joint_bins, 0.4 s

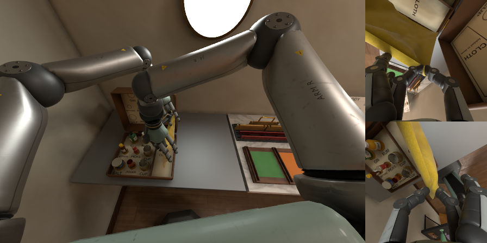R joints 113 4 -107 106 -66 20 -40, 420 59 291, -5 5 -100, -60 -80 -1, 0, tips 0 -1 143, 23 77 145, 0 12 149, -23 77 146. L joints 101 13 -103 70 -68 25 -16, 622 -9 302, -2 -32 -95, 98 19 -9, 0, tips 0 3 144, 23 -77 145, 0 -10 148, -23 -78 145. Torso joints 862. Base. Head -8 48. Camera 135 -10 766, 66 -9 -75, -14 -99 0

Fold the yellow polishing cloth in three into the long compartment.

127 127 127 128 129 127 127 1 128 128 128 128 128 128 128 128 128 128 128 128 126 130 129 131 129 125 130 0 128 128 128 128 128 128 128 128 128 128 128 128 128 128 128 128 128 128
